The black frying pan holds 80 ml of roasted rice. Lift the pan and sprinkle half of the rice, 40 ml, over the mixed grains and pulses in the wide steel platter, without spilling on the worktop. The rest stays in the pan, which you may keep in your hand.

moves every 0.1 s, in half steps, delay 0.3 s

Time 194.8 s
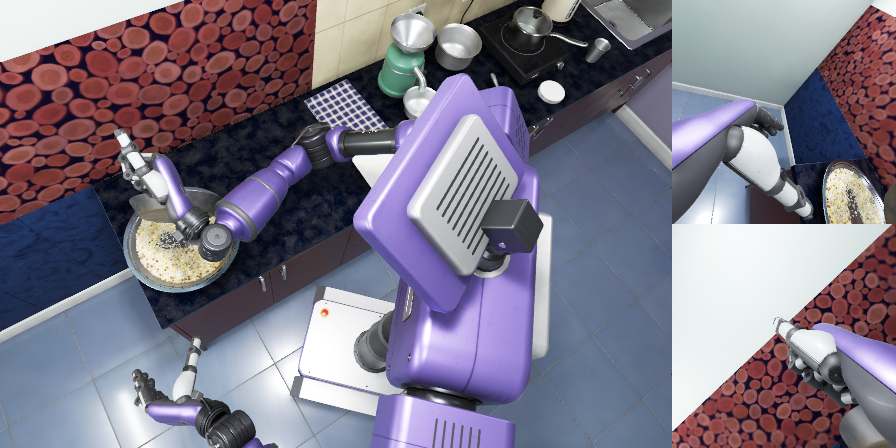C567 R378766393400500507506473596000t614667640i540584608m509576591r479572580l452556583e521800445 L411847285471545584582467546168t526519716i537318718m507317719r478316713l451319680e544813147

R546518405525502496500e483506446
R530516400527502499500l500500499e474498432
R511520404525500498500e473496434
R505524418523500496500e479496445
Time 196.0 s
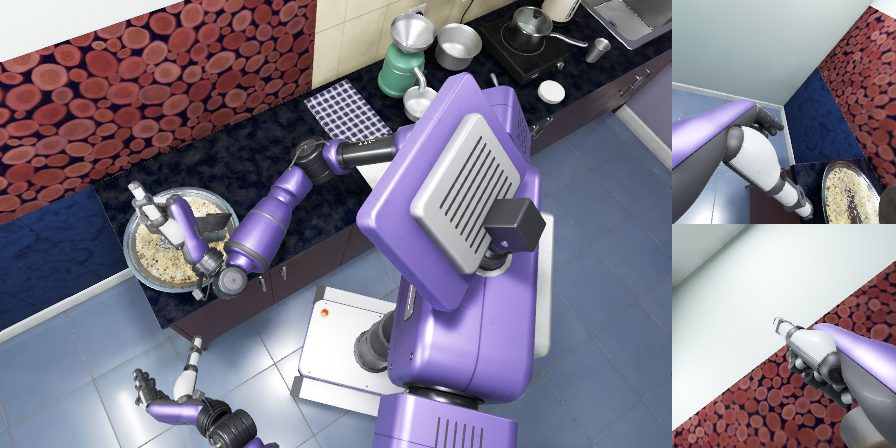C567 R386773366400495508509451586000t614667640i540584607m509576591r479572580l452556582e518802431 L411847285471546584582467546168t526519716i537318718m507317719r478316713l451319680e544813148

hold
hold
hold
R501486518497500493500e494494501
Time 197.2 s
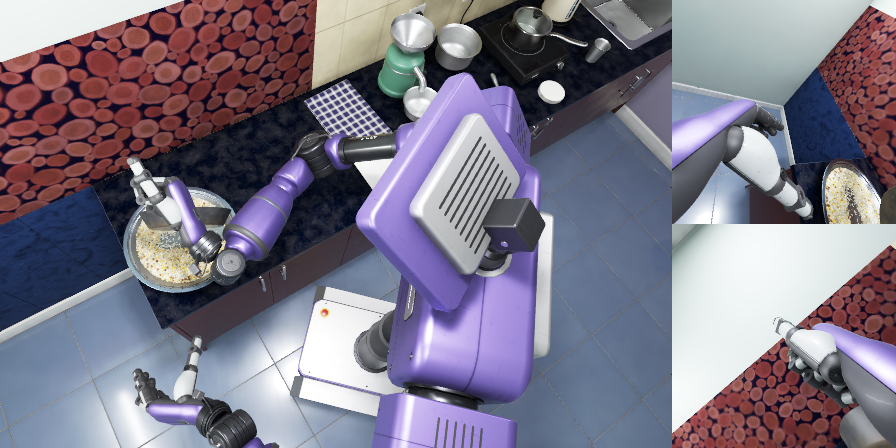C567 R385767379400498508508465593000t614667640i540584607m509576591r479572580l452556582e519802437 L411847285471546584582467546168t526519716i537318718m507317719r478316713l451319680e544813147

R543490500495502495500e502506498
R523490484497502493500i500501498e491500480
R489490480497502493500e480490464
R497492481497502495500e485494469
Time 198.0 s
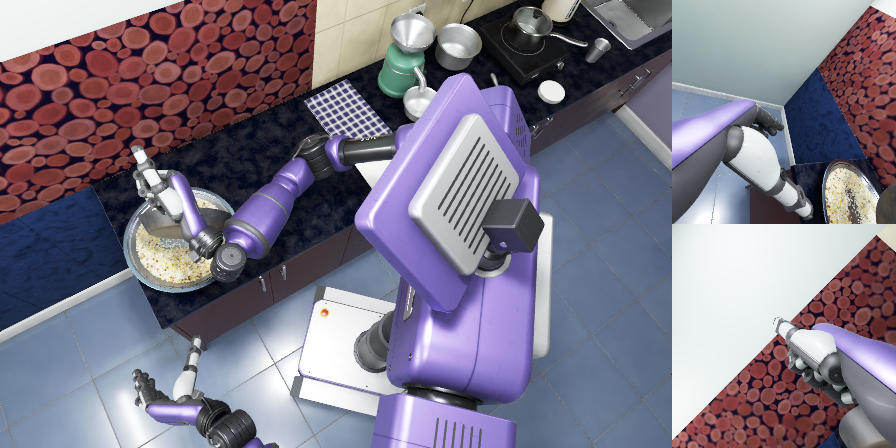C567 R389765380400498509509477597000t614667640i540584607m509576591r479572580l452556582e520804435 L411848285471546584582467546168t526519716i537318718m507317719r478316713l451319680e544814148

R516498468i500501498e492500474
R508496467e486494467
R478490462501500494500e474482451
R485496438509500494500e475482445
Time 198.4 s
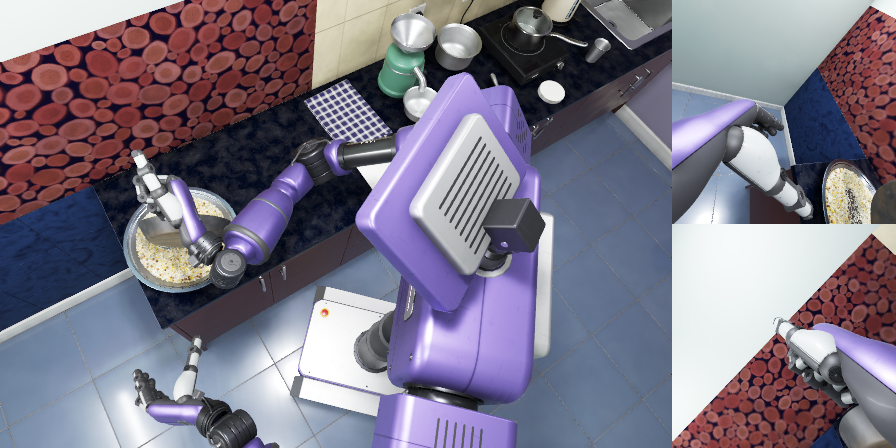C567 R388765374400499509509479597000t614667640i540583607m509576591r479572580l452556582e519804430 L411848285471546584582467547168t526519716i537318718m507317719r478316713l451319680e544814148

R514510413518500493500i500501498e483490446
R525514395525500496500e476480443
R515512391527498497500e462458438
R502518401525498494500e468462441
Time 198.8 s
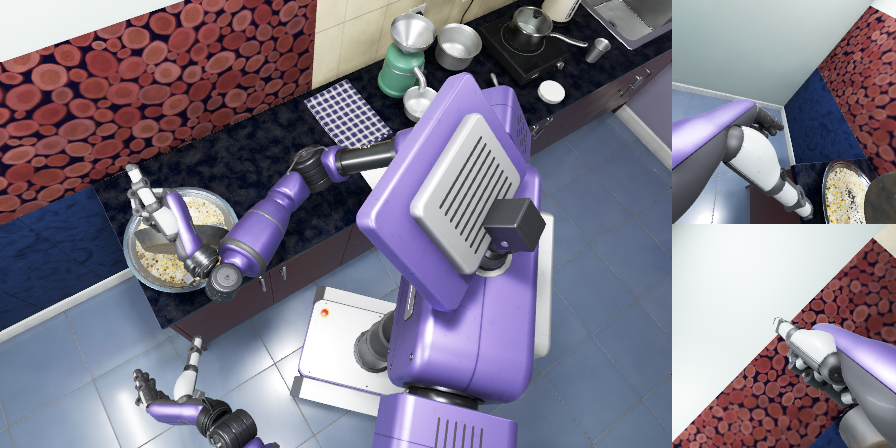C567 R387766362400498509510473596000t614667640i540583606m509576591r479572580l452556582e515802421 L411848285471546584582467547168t526519716i537318718m507317719r478316713l451319680e544814148

R498522420522496492500e483480450
R502514456516496491500e492494474
Re496496497
R506492503
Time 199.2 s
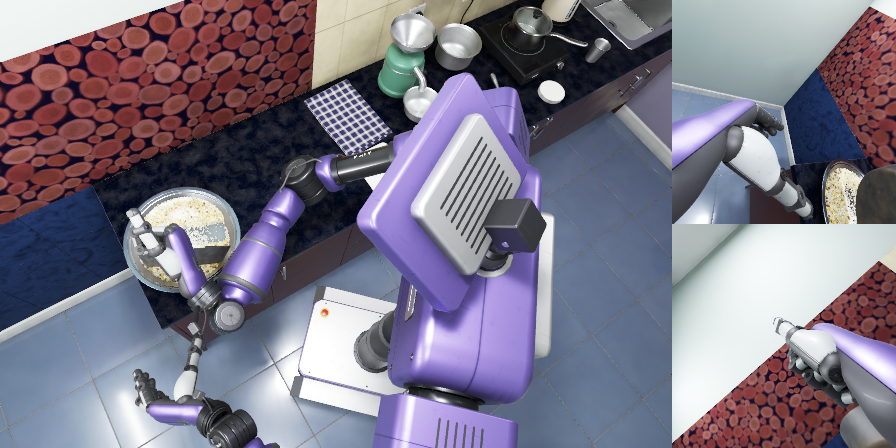C567 R388771341401493510512457589000t614667640i540583606m509576591r479572580l452556582e510796407 L411848285471546584582467547168t526519716i537318718m507317719r478316713l451319680e544814148

hold
hold
hold
R507492497
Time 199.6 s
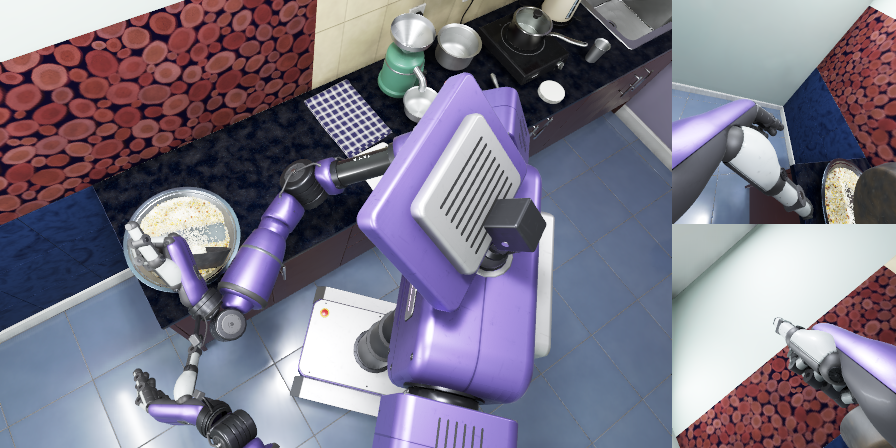C567 R389771340401494509510455589000t614667640i540583606m509576591r479572580l452556582e510796407 L412847285471546584582467546168t526519716i537318718m507317719r478316713l451319680e544813147

R507492497
R505494497
R502494498505500495500
hold
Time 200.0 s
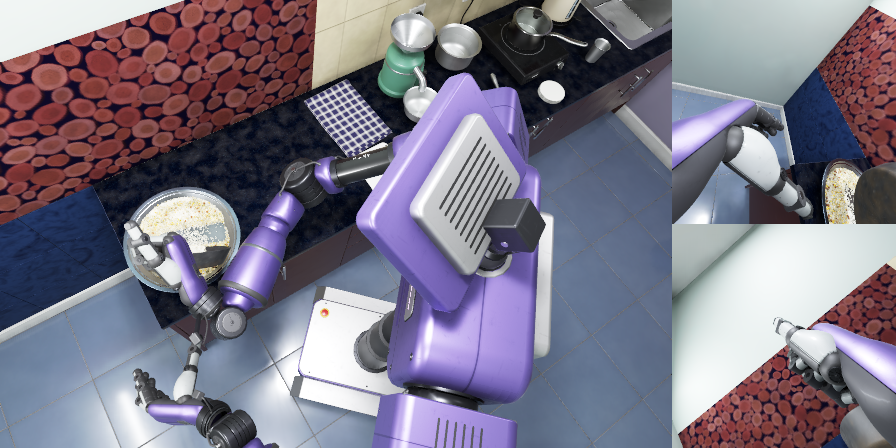C567 R389771339401494508510455589000t614667640i540583606m509576591r479572580l452556582e510796408 L411847285471546584582467546168t526519716i537318718m507317719r478316713l451319680e544813147

R504494499
R506498491507500493500
R507504475511500494500
R510510457517498495500e493494470
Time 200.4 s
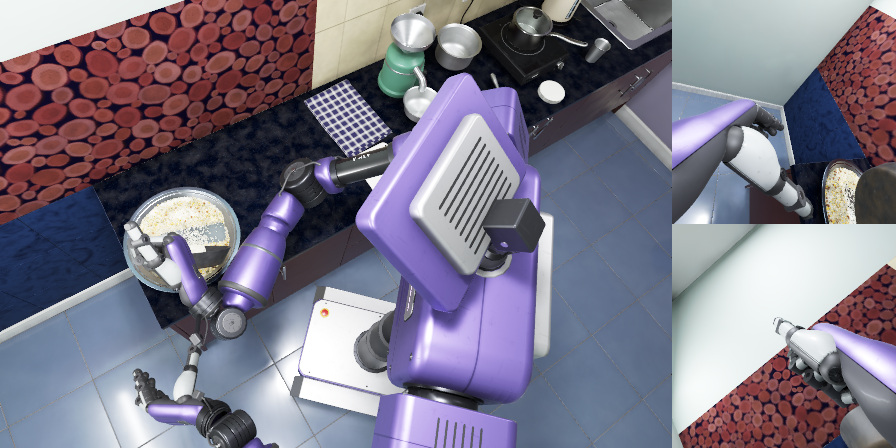C567 R389771339401493508510455589000t614667640i540583606m509576591r479572580l452556582e510796408 L411847285471546584582467546168t526519716i537318718m507317719r478316713l451319680e544813147

R517514440523496496500e494496464
R524510433527494497500e501506470
R534502433531490497500e510518490
R543488443535486498500e512522514
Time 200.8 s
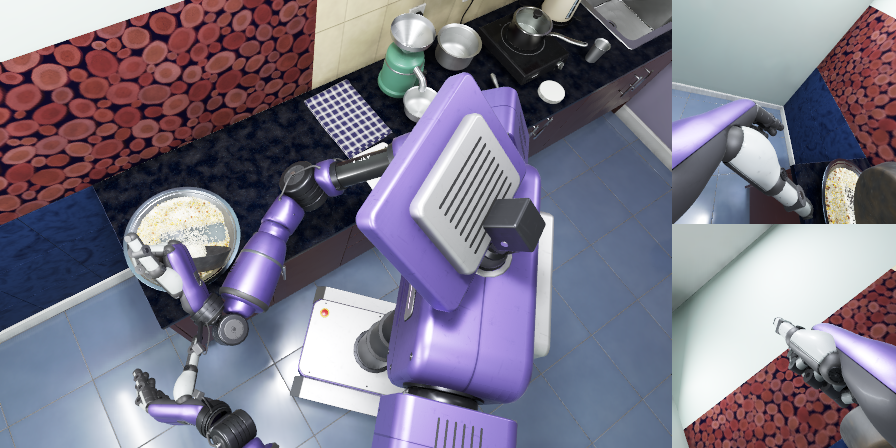C567 R390773331401492507510447584000t614667640i540583606m509576591r479572580l452556582e510796403 L411847285471546584582467546168t526519716i537318718m507317719r478316713l451319680e544813148

R552474457535484498500l500500499e512520547
R559458474535482500500
R565446487536480502500
R567436500536478504500
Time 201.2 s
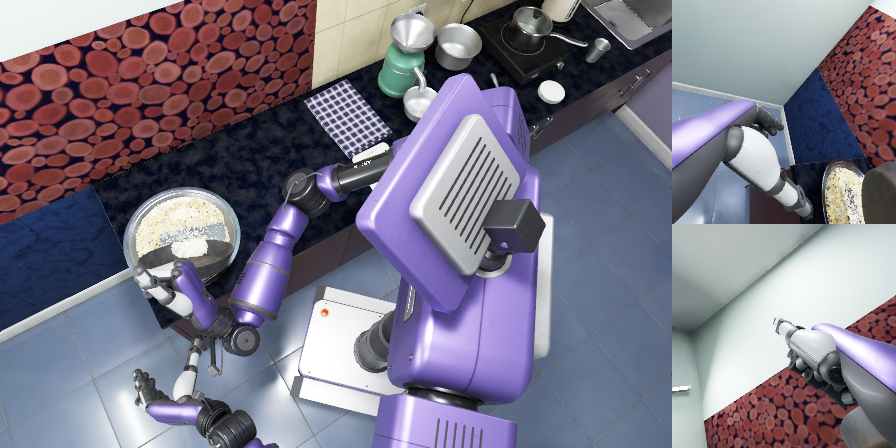C567 R398772318401489499507431572000t614667640i540583606m509576591r479572580l452556582e513801403 L411847285471546584582467546168t526519716i537318718m507317719r478316713l451319680e544813147

R569432510535478506500l500501499e484454621
R574432519537480509500e486442623
R575438526537482511500e492436626
R572448529536482513500e498432624
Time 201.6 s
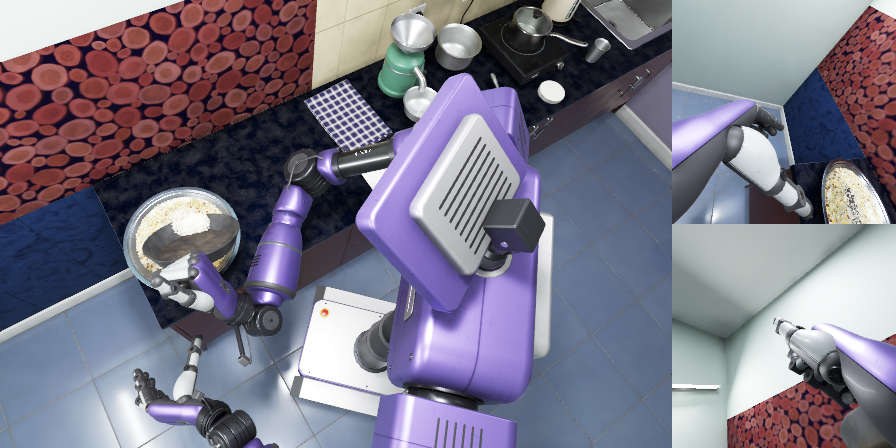C567 R412760316402488484500418558000t614667640i540583606m509576591r479572580l452556581e512797423 L411847285471545584582467546168t526519716i537318718m507317719r478316713l451319680e544813147

R566464528538484515500l500500499e504432616
R557484520538486515500e509438599
R545510510536488513500e511452575
R530524503530492512500e507464552
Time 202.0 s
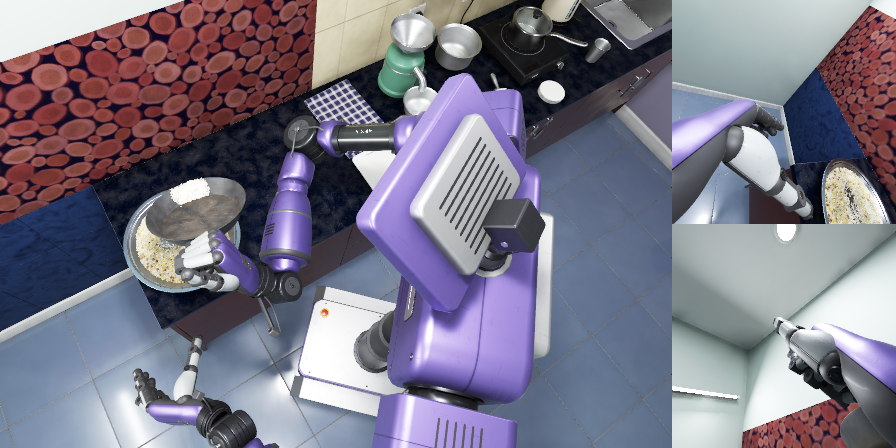C567 R427750321406485471502409540000t614667640i540583606m509576591r479572580l452557580e512786446 L412847285471545584582467546168t526519716i537318718m507317719r478316713l451319680e544813147

R519528497527496509500l500500499e501472529
R509520496521496506500e499476518
R505508495e499478516
R502498498516498499500e497476516
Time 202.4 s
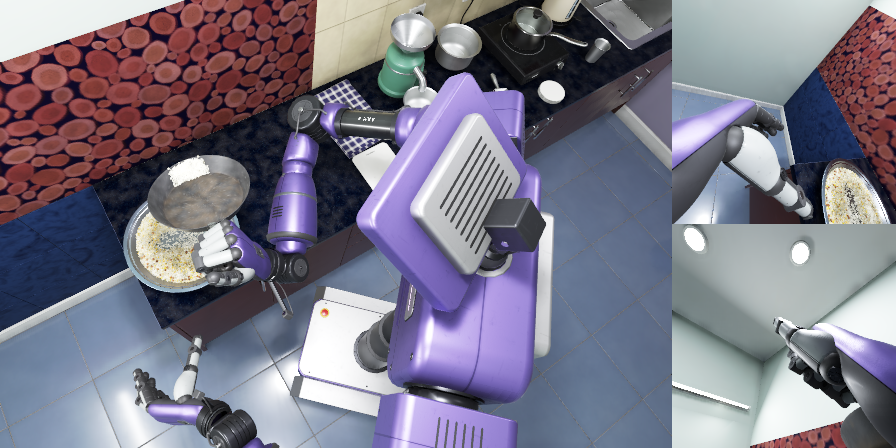C567 R434755321408482464508404527000t614667640i540583606m509575591r479571580l452557580e514782455 L412847285471546584582467546168t526519716i537318718m507317719r478316713l451319680e544814147

hold
hold
hold
R504496499518500501500
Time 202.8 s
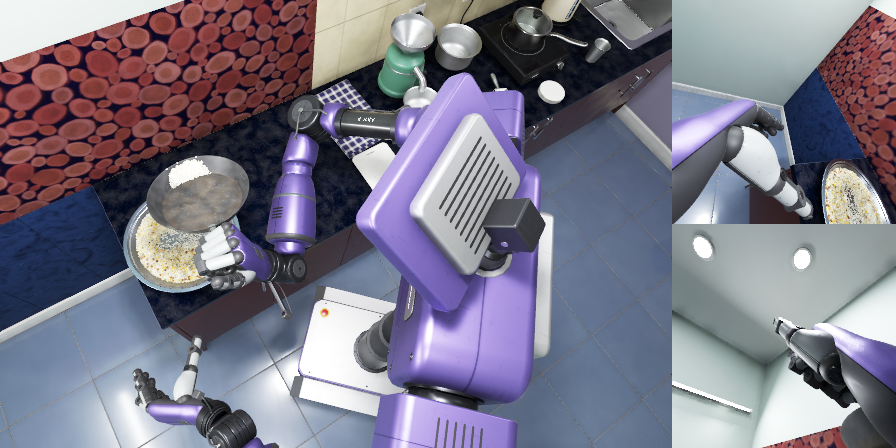C567 R434757321409482463509404526000t614667640i540583606m509575591r479571580l452557580e514782456 L411847285471546584582467546168t526519716i537318718m507317719r478316713l451319680e544814147

R505496497520500504500
hold
R502496498518500501500
hold
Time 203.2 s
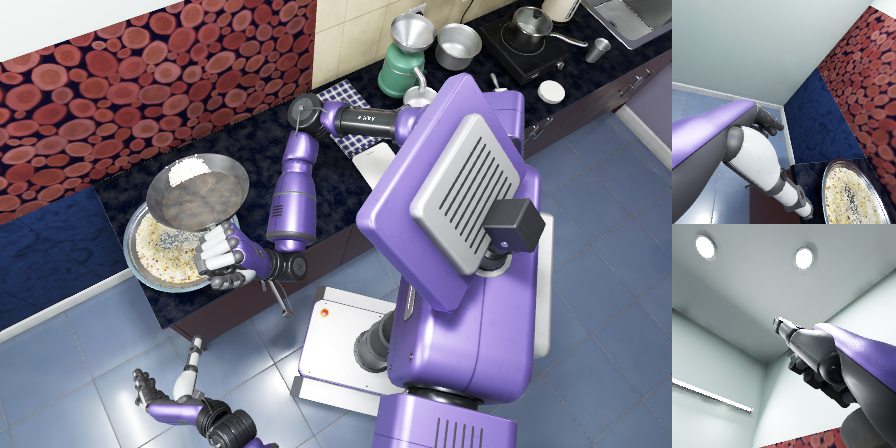C567 R434757321409482463510403524000t614667640i540583606m509575591r479571580l452557580e514781457 L411847285471546584582467546168t526519716i537318718m507317719r478316713l451319680e544814147

hold
R505496497516498501500
hold
R505496497516500501500
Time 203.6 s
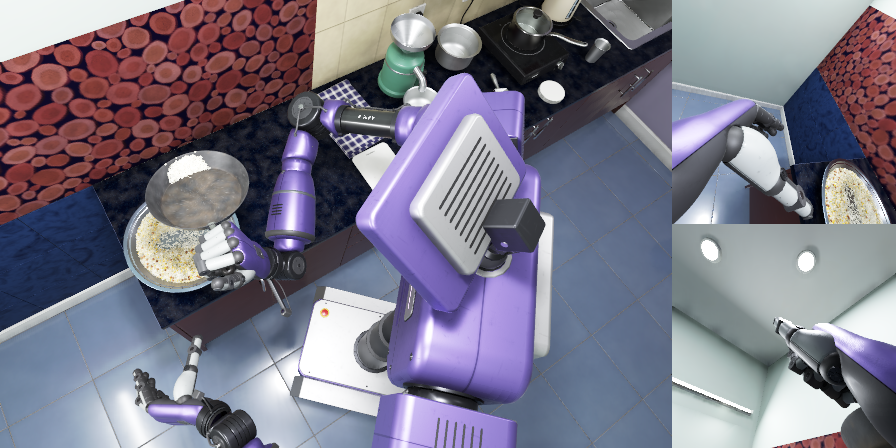C567 R434757321409482463510403523000t614667640i540583606m509575591r479571580l452557580e514781457 L411847285471546584582467546168t526519716i537318718m507317719r478316713l451319680e544814147

hold
hold
R503496496516500501500
hold
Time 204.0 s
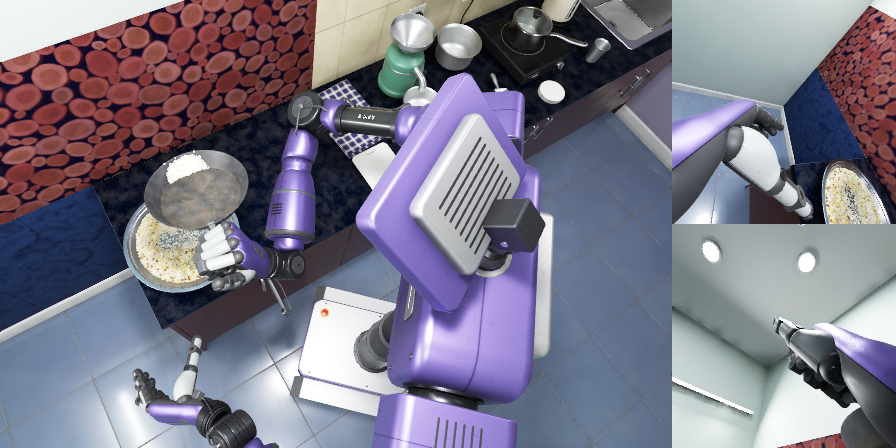C567 R434757321409481462511403522000t614667640i540583606m509575591r479571580l452557580e514780458 L411847285471546584582467546168t526519716i537318718m507317719r478316713l451319680e544814147

hold
hold
hold
hold
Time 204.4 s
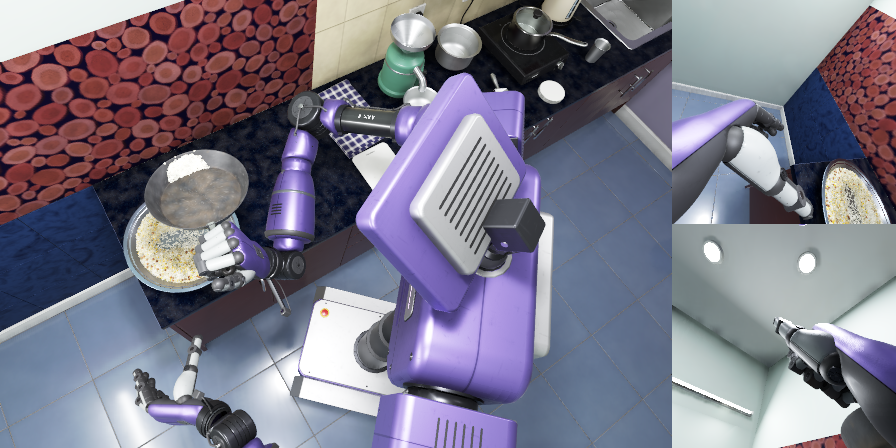C567 R434757321409481462511403522000t614667640i540583606m509575591r479571580l452557580e514780457 L411847285471546584582467546168t526519716i537318718m507317719r478316713l451319680e544814147

hold
hold
hold
hold
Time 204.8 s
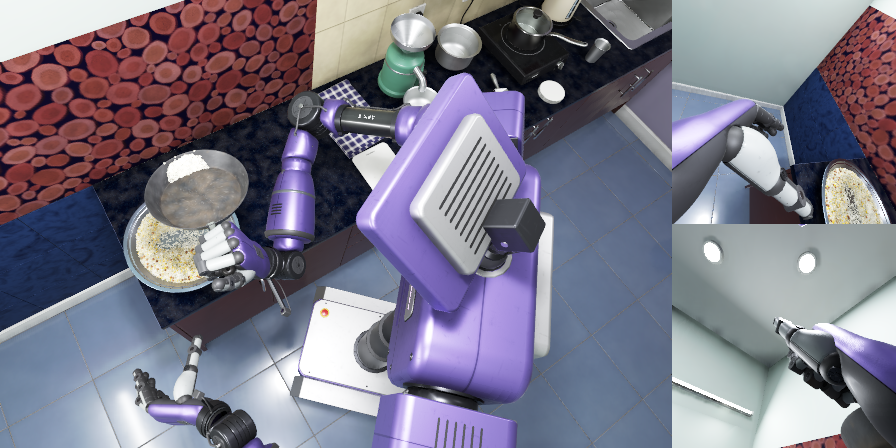C567 R434757321409481462511403522000t614667640i540583606m509575591r479571580l452557580e514780458 L411847285471546584582467546168t526519716i537318718m507317719r478316713l451319680e544814147

hold
hold
hold
hold
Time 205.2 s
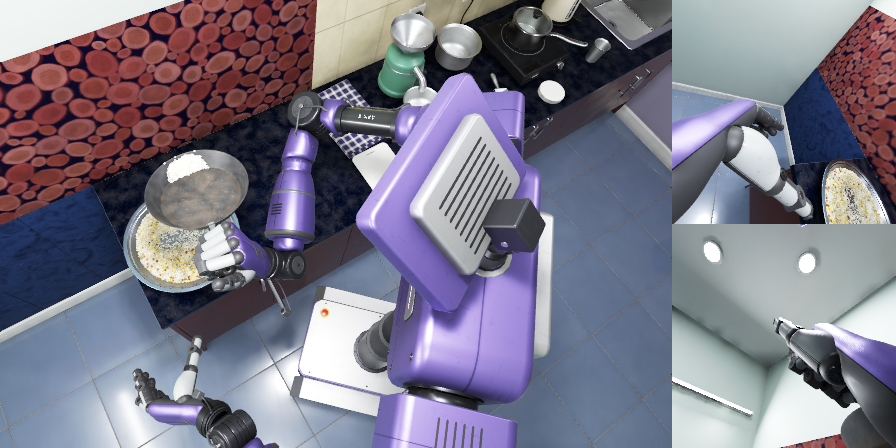C567 R434757321409481462511403522000t614667640i540583606m509575591r479571580l452557580e514780458 L411847285471546584582467546168t526519716i537318718m507317719r478316713l451319680e544814147

hold
hold
hold
hold
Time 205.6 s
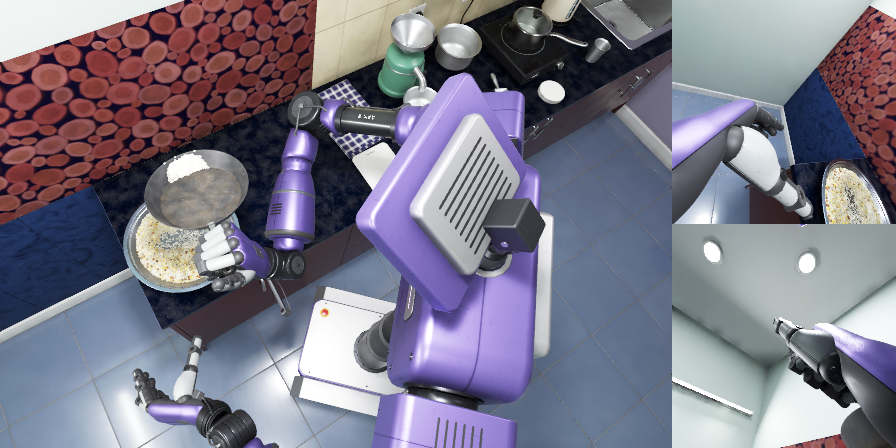C567 R434757321409481462511403522000t614667640i540583606m509575591r479571580l452557580e514780458 L411847285471546584582467546168t526519716i537318718m507317719r478316713l451319680e544814147

done
